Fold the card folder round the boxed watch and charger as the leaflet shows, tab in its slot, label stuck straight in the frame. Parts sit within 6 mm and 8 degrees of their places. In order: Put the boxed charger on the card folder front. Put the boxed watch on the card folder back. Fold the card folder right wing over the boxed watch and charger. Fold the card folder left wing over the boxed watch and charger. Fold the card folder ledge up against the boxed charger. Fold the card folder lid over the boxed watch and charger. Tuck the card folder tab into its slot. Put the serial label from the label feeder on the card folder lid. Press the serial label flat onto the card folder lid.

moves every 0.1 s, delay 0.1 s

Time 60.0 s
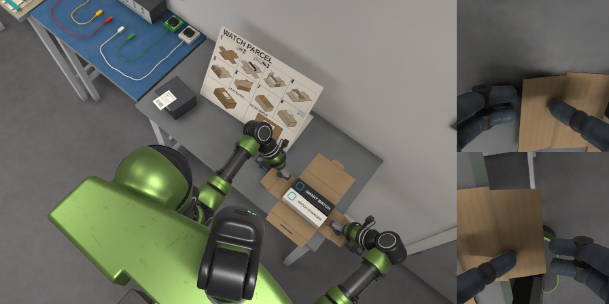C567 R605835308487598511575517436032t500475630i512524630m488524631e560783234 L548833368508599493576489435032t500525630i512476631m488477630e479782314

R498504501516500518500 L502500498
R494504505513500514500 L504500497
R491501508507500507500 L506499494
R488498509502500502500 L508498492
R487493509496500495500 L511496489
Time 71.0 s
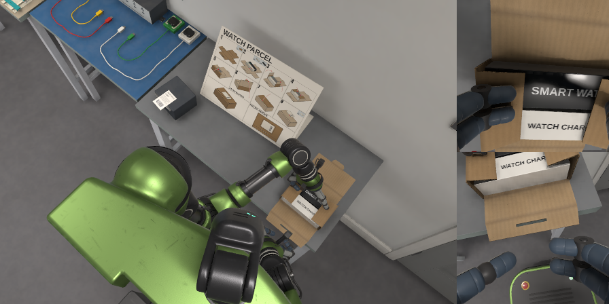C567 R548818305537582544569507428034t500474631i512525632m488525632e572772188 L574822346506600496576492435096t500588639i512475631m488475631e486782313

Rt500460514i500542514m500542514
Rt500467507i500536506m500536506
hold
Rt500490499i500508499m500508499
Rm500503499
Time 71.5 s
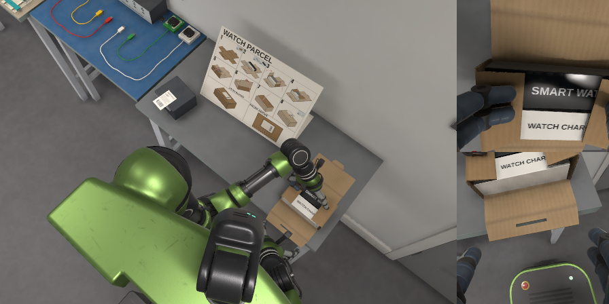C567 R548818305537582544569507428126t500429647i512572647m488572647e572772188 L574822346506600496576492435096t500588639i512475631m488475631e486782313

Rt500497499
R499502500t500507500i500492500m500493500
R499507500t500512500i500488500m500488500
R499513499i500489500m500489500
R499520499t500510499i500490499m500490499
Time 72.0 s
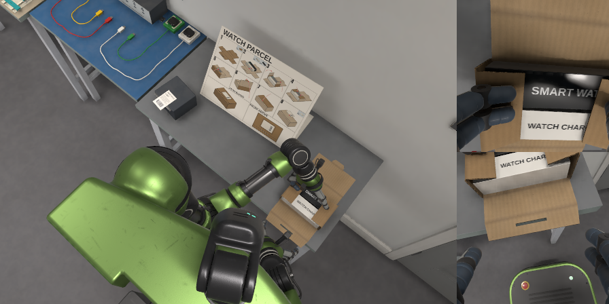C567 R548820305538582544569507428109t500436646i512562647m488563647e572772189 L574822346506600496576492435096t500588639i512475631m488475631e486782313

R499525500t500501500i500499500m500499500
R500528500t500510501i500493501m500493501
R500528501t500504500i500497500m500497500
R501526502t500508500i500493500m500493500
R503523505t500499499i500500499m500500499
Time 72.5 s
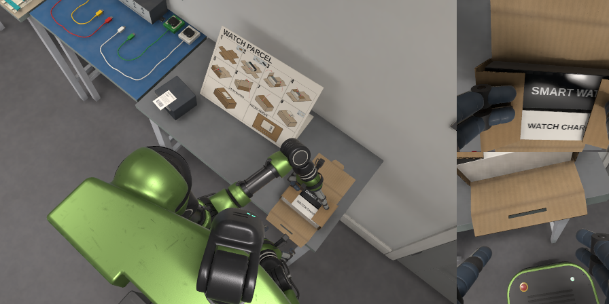C567 R548830305538582544569506428092t500445646i512554647m488555647e572772190 L574822346506600496576492435096t500588639i512475631m488475631e486782313

R506519508t500505500i500497500m500496500
R509510511t500497500i500502500m500502500
R511497514t500497500i500502500
R513484515
R512472514t500499499
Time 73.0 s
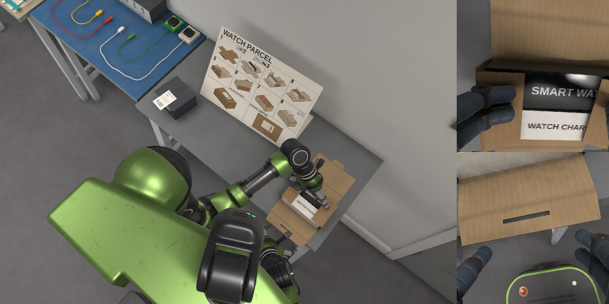C567 R551833309537582543569506428094t500444646i512555647m488555647e566774191 L574822346506600496576492435096t500588639i512475631m488475631e486782313

R512466515
R514465517t500501500i500499500m500499500
R516467520502501498500t500499500i500501500m500500499
R519472522505501496500t500499500
R519478523507501494500m500501500
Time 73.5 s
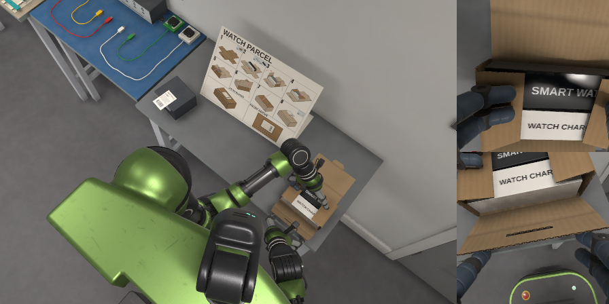C567 R557820315538581545570507428094t500444646i512556647m488555646e561775193 L574822346506600496575492435096t500588639i512475631m488475631e486782313

R520483523509500493500
R518487521508500493500
R517491519506500494500
R514495516504501496500
R511499513
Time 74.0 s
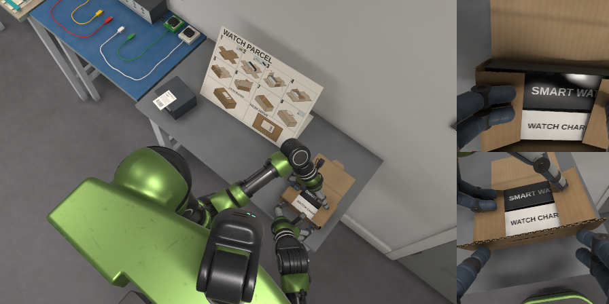C567 R564815324545573552570508429095t500443645i512556647m488556647e557777196 L574822346506600496576492435096t500588639i512475631m488475631e486782313

R508502510
R507504508
R506504507499500501500
R505504507498500502500
R505504506496500504500
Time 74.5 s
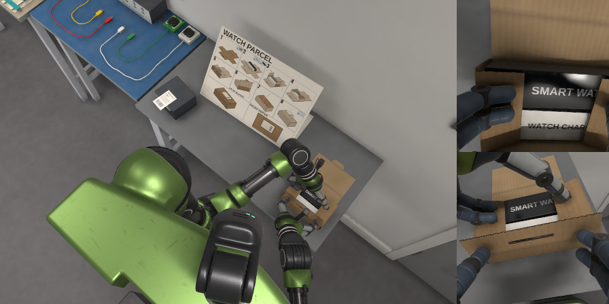C567 R566816326545572552570508429095t500443645i512556647m488556647e555778199 L574822346506600496575492435096t500588639i512475631m488475631e487781313

R504504505493500506500i500499500
R503503504491500507500
R503503504490500509500
R502503503489500509500
R502503503489500510500
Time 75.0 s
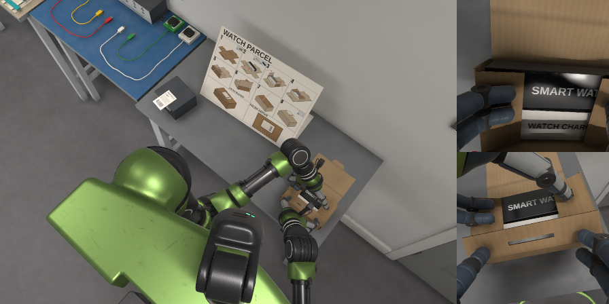C567 R567816328538581544569507428096t500443645i512556646m488556647e553780205 L574822346506600496575492435096t500588639i512475631m488475631e487782313

R501503502489499510500
R501504502490500509500
R501504501492500507500i500498501
R501505501494500506500t500501501
hold
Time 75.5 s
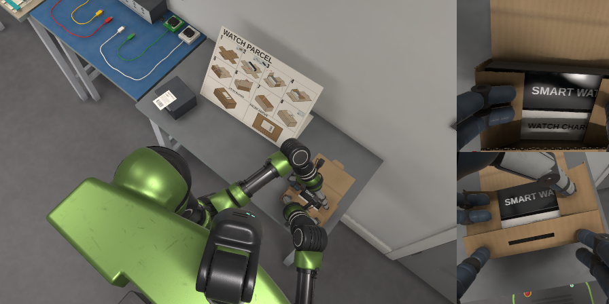C567 R568816328530589534568505427096t500443645i512556646m488556647e553782212 L574822346506600496575492435096t500588639i512475631m488475631e486782313

hold
Rt500501500i500497501
hold
R500506499499500501500
Ri500496501
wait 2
Rt500501500
R500508500i500495501
R500509500
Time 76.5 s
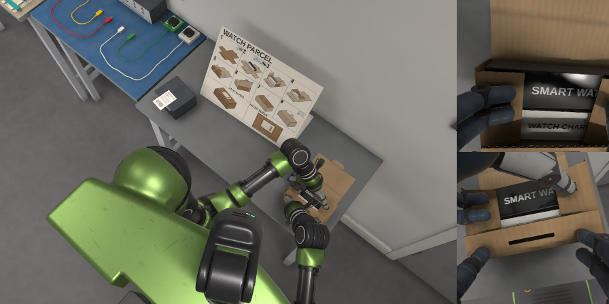C567 R568816328529590533568505427096t500443646i512557646m488556647e553782213 L574822346506600495575492435096t500588639i512475631m488475631e487782313

R500510500
R500511500
hold
Ri500494502
R500510499
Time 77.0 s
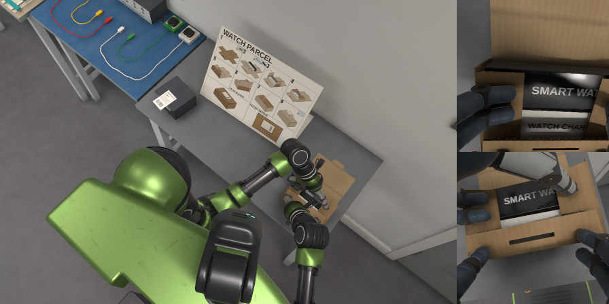C567 R568817329529590533568504427096t500443645i512557646m488556647e553782214 L574822346506600495575492435096t500588639i512475631m488475631e487781313

hold
Ri500493502
hold
hold
Ri500493502 L498507499497500498500
Rt500502500 L498506499496500497500
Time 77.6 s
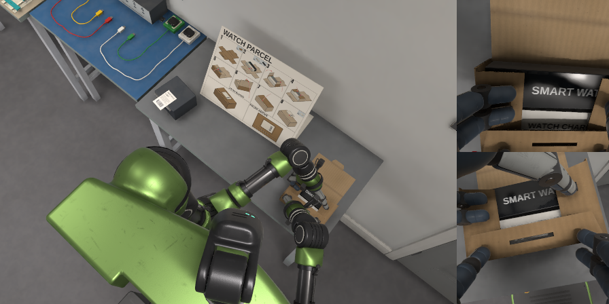C567 R568817329530590532568504427096t500443645i512556646m488556647e553782214 L574822346506600495575492435096t500588639i512475631m488475631e487782313

L498504499495500495500
L498502499494500494500
Ri500492502 L498500499493499492500t500501500
Rt500502501 L499498499492499492500
L500495499493499493500
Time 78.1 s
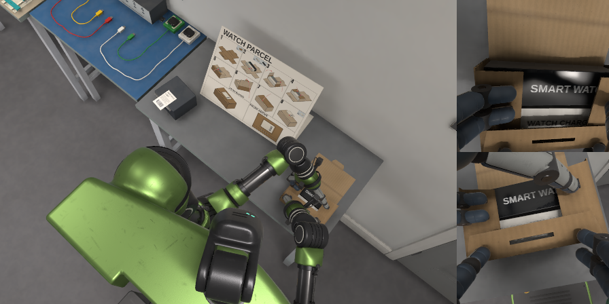C567 R568817329530590532568504427096t500443645i512556646m488556647e553782214 L573821346513599490575483435096t500589639i512476631m488475631e485782312

L501491499494500494500
L503484500496500495500
Ri500491502 L506478502499500496500
R500509499 L516477510504500495500
L528479518509500493500
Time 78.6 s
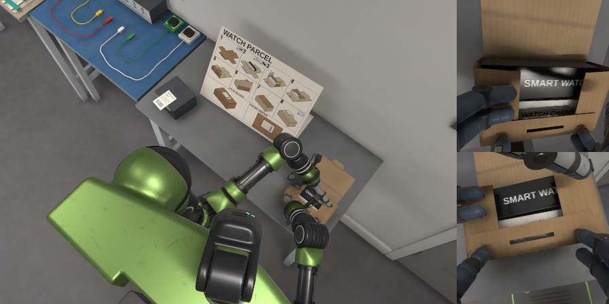C567 R568817329529590532568504427096t500443646i512557647m488556647e553782214 L575815346519597486573476436096t500589639i512476631m488475631e485782313

L540485526514500490500
L549490532517499488500
L554494536518499487500
Ri500490502 L556497538517499488500
L555505538514500490500
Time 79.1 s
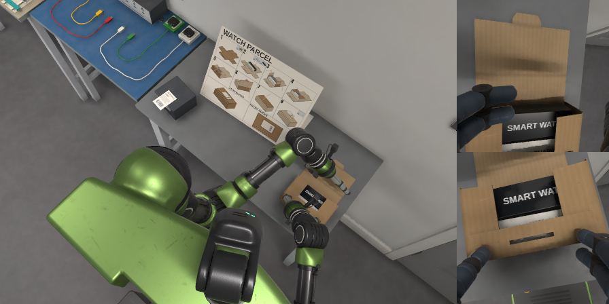C567 R568817329529590532568504427096t500443646i512556647m488556647e553782214 L594811359533594506570479432096t500589639i512476631m488475631e494779319

Rt500503500 L554513538510500493500
L552521537506500495500
L549525536
L540524530
L531519524
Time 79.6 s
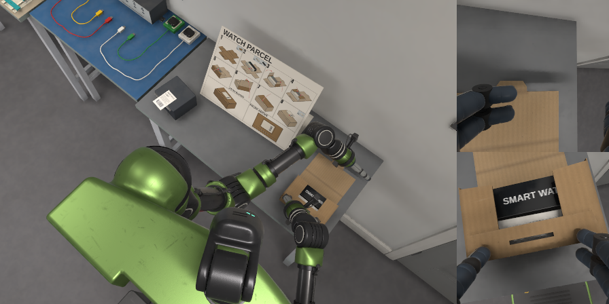C567 R568817329530590532568504427096t500443645i512556647m488556647e553782214 L614818373539591514569481430096t500589639i512476631m488475631e509771329

Ri500489502 L518512515
L509506508
hold
Rt500503501
hold
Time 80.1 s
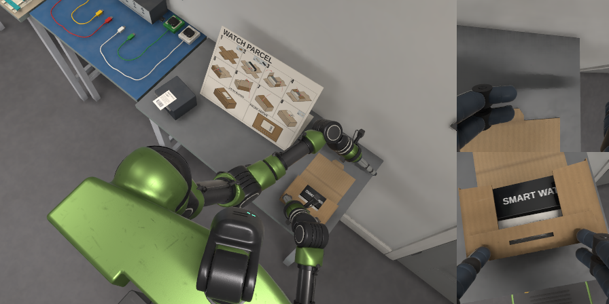C567 R568817329530590532568504427096t500443645i512556647m488556647e553782214 L619821377540591514569481430096t500589639i512476631m488475631e514767332

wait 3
Ri500488502 L500500500
L500501501
hold
hold
L500500500
hold
Rt500504501
Ri500488501 L500501500
L500507500
Rt500504500 L501514501
